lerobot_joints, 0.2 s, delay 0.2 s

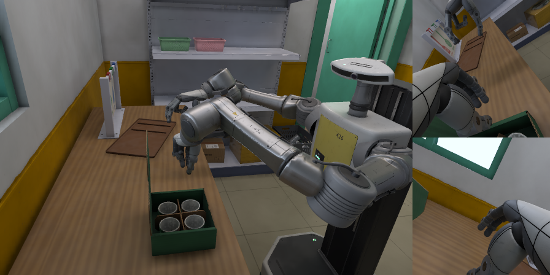R joints 74 64 -50 125 48 -78 82, 677 -164 216, 34 22 -91, 94 -5 34, 70, tips 11 7 134, 26 96 136, 7 92 136, -11 44 71. L joints 89 52 -59 89 114 -68 -25, 686 80 169, 4 -6 -100, -16 99 -6, 21, tips 16 -32 134, 25 -69 135, 7 -70 135, -11 -44 71. Torso joints 508. Base. Camera 799 815 619, -20 -88 -43, -98 21 4
{"right_j1.pos": 74.1, "right_j2.pos": 64.4, "right_j3.pos": -49.9, "right_j4.pos": 124.5, "right_j5.pos": 48.1, "right_j6.pos": -77.9, "right_j7.pos": 81.7, "right_grip.pos": 68, "right_thumb_x.pos": 11.5, "right_thumb_y.pos": 7.1, "right_thumb_z.pos": 134.0, "right_index_x.pos": 25.7, "right_index_y.pos": 95.6, "right_index_z.pos": 135.7, "right_middle_x.pos": 7.0, "right_middle_y.pos": 91.6, "right_middle_z.pos": 135.6, "right_ring_x.pos": -10.7, "right_ring_y.pos": 43.7, "right_ring_z.pos": 71.2, "left_j1.pos": 89.1, "left_j2.pos": 52.5, "left_j3.pos": -58.7, "left_j4.pos": 88.9, "left_j5.pos": 113.9, "left_j6.pos": -68.4, "left_j7.pos": -24.7, "left_grip.pos": 21, "left_thumb_x.pos": 15.5, "left_thumb_y.pos": -32.0, "left_thumb_z.pos": 133.9, "left_index_x.pos": 25.4, "left_index_y.pos": -69.4, "left_index_z.pos": 135.4, "left_middle_x.pos": 7.2, "left_middle_y.pos": -69.9, "left_middle_z.pos": 135.1, "left_ring_x.pos": -10.6, "left_ring_y.pos": -43.5, "left_ring_z.pos": 71.3, "t1.pos": 507.9, "forward.pos": 0.0, "left.pos": 0.0, "turn_left.pos": 0.0}

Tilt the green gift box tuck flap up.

{"right_j1.pos": 68.0, "right_j2.pos": 52.6, "right_j3.pos": -50.6, "right_j4.pos": 118.0, "right_j5.pos": 25.7, "right_j6.pos": -78.0, "right_j7.pos": 101.7, "right_grip.pos": 41, "right_thumb_x.pos": 14.5, "right_thumb_y.pos": 22.8, "right_thumb_z.pos": 133.9, "right_index_x.pos": 25.7, "right_index_y.pos": 78.4, "right_index_z.pos": 135.7, "right_middle_x.pos": 7.0, "right_middle_y.pos": 80.6, "right_middle_z.pos": 135.6, "right_ring_x.pos": -10.7, "right_ring_y.pos": 43.5, "right_ring_z.pos": 70.9, "left_j1.pos": 88.9, "left_j2.pos": 63.2, "left_j3.pos": -60.4, "left_j4.pos": 100.4, "left_j5.pos": 104.3, "left_j6.pos": -49.3, "left_j7.pos": 1.7, "left_grip.pos": 21, "left_thumb_x.pos": 15.5, "left_thumb_y.pos": -32.4, "left_thumb_z.pos": 134.0, "left_index_x.pos": 25.4, "left_index_y.pos": -69.1, "left_index_z.pos": 135.1, "left_middle_x.pos": 7.2, "left_middle_y.pos": -69.4, "left_middle_z.pos": 135.1, "left_ring_x.pos": -10.6, "left_ring_y.pos": -43.3, "left_ring_z.pos": 71.0, "t1.pos": 507.9, "forward.pos": 0.1, "left.pos": 0.1, "turn_left.pos": 0.0}
